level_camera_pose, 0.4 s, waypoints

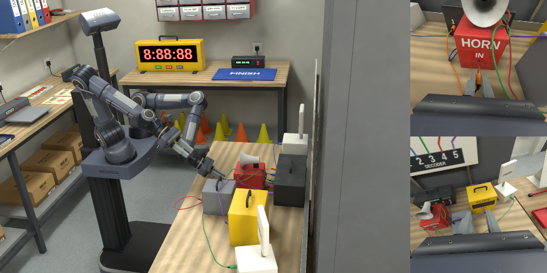R -135 807 1484, 74 58 -34, -42 0 -91, 32. L 1 1100 1738, 81 55 -20, -25 0 -97, 13. Base. Camera 1957, -3 45 89, 100 8 0
R466702621574558466458500409032 L500775684581555480475500403013 B500500500

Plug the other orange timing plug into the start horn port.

L505776684581555480476500403000
